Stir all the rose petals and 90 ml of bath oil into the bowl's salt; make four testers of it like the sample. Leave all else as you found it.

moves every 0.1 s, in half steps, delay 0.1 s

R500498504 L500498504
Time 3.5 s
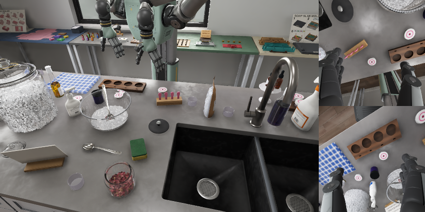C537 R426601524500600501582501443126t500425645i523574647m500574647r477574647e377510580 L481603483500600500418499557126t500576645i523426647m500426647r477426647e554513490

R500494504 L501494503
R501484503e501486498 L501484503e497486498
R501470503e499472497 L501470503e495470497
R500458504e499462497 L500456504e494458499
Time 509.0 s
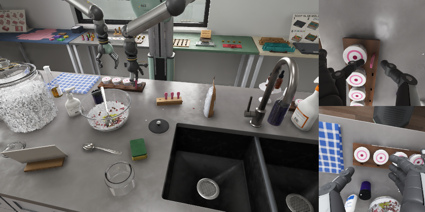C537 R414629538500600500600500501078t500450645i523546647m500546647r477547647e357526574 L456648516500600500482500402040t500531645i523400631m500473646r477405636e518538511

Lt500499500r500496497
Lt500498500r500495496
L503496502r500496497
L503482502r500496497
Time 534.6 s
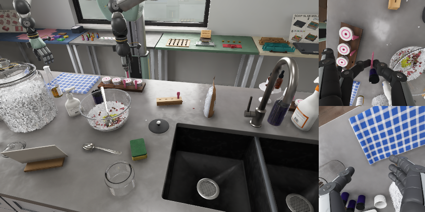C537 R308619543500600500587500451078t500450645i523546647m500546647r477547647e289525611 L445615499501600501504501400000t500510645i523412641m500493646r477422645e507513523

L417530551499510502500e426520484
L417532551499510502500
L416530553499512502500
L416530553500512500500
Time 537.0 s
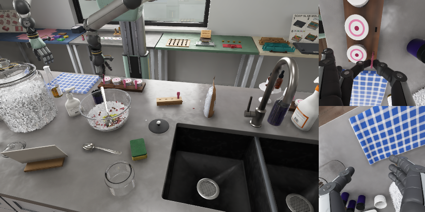C537 R308620543500600500587500451078t500450645i523546647m500546647r477547647e289525611 L402641526500600500484500401000t500510645i523412641m500493646r477422645e465532522

hold
hold
hold
L501500503
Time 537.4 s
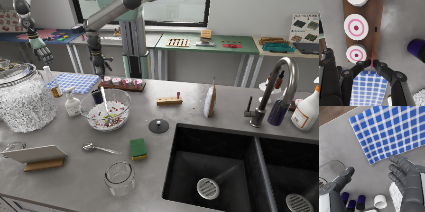C537 R307620543500600500587500451078t500450645i523546647m500546647r477547647e289525611 L402642526500600500484500401000t500510645i523412641m500493646r477422645e465532522

L499502502
L499504502
L499504502
L499506502
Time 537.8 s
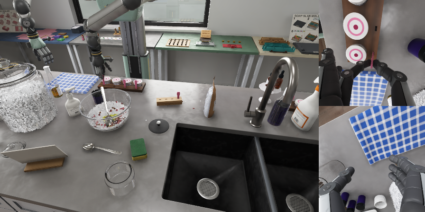C537 R307620543500600500587500451078t500450645i523546647m500546647r477547647e289525611 L402643526500600500484500401000t500510645i523412641m500493646r477422645e464533523

L501508503
L502510504
L503512502
L502508501
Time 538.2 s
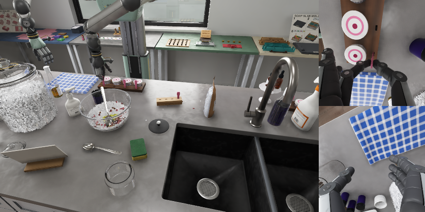C537 R308620543500600500587500451078t500451645i523546647m500546647r477547647e289525611 L401645526500600500484500401000t500510645i523412641m500493646r477422645e464535523

L502504501
hold
L503500502
hold
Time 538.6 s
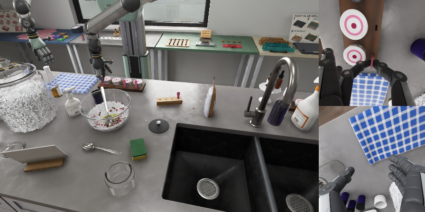C537 R307620543500600500587500451078t500451645i523546647m500546647r477547647e289525611 L401646526500600500484500401000t500510645i523412641m500493646r477422645e464535523

hold
Lt500494498m500510496
Lt500498499m500503498
Lt500501500m500499500
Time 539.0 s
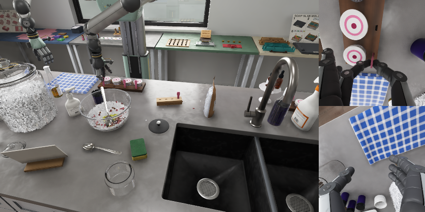C537 R308620543500600500587500451078t500450645i523546647m500546647r477547647e289525611 L401646526500600500484500401000t500510645i523412641m500493647r477422645e464535523

hold
Lt500501500
Lt500501500m500499500
Lt500503500m500497500
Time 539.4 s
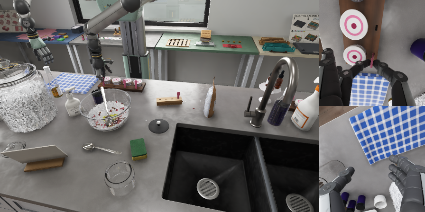C537 R308620543500600500587500451078t500451645i523546647m500546647r477547647e289525611 L401646526500600500484500401003t500511645i523412641m500491647r477422645e464535523

Lt500507500i500495497m500493500r500492496
Lt500510500i500494496m500490500r500486492
Lt500512500i500489491m500489500r500481488
Lt500512500i500491493m500488500r500485489
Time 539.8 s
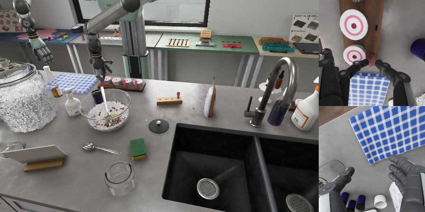C537 R308620543500600500587500451078t500451645i523546647m500546647r477547647e289525611 L401646526500600500484500401020t500520645i523407637m500482647r477410639e464535523

Lt500510500i500491493m500490500r500489492
Lr500493495
Lr500496497
Li500498498
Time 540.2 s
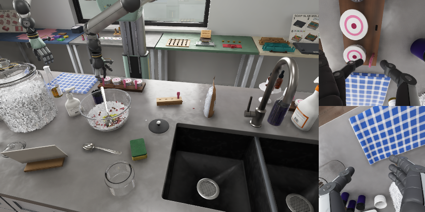C537 R308620543500600500587500451078t500450645i523546647m500546647r477547647e289525611 L401646526500600500484500401039t500529645i523399631m500472647r477398630e464535523

hold
Lr500499499
Li500497497
L503496502
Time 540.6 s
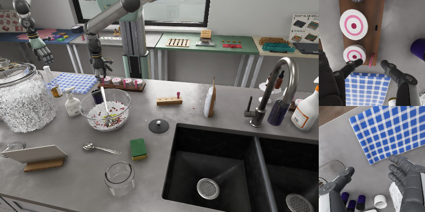C537 R308620543500600500587500451078t500450645i523546647m500546647r477547647e289525611 L401646526500600500484500401040t500530645i523400631m500472647r477398630e464535523

L503480502
L505462499
L523450493
L548448486500498500500
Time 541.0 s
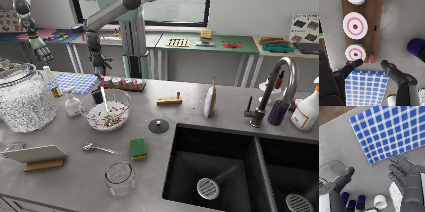C537 R307620543500600500587500451078t500451645i523546647m500546647r477547647e289525611 L403639525500600500484500401040t500530645i523400631m500472647r477399630e467531522

L575458474500496500500e564462489
L596472466500494500500
L604480461500492500500
L606482462501492498500
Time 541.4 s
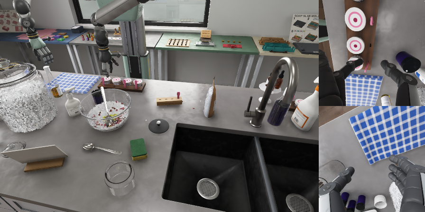C537 R308620543500600500587500451078t500450645i523546647m500546647r477547647e289525611 L422632518499600500488500401040t500530645i523400631m500472647r477399630e486524520

L603484463501494498500
L605486464501494498500
L605490464500494500500e584488514
L606494462500494500500e584486519
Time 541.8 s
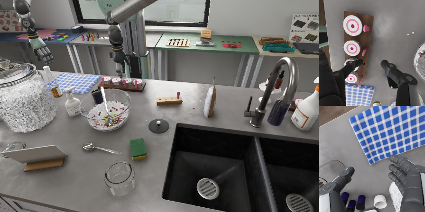C537 R307620543500600500587500451078t500450645i523546647m500546647r477547647e289525611 L444630510500600500493500400040t500530645i523400631m500472647r477399630e507520522

L606498462
L606500462498496499500
L606500462499494497500
L603498463501494498500
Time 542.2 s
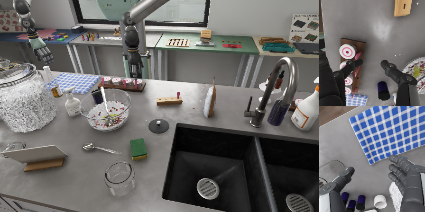C537 R308619543500600500587500451078t500450645i523546647m500546647r477547647e289524611 L467630501500600500497500400040t500530645i523400631m500472647r477399630e524520528

L603498463500494500500e567516532
L603498463500494500500
L605500464501494498500
L604498461498494499500
